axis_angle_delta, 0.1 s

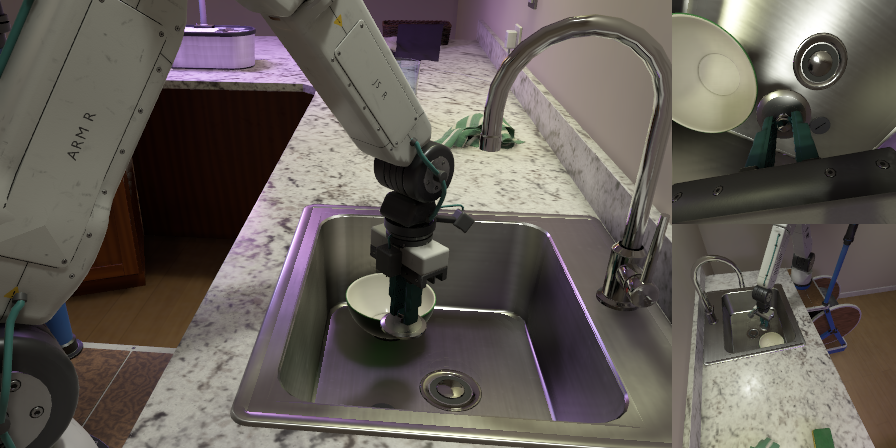R 596 346 115, -1 0 -100, 65 -76 0, 19. Camera 570 -387 610, -9 89 -44, 99 10 0

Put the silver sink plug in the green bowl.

position: -0.9 5.0 0.4; rotation: 0.00 -0.02 1.00 3.5; gripper: 0.0
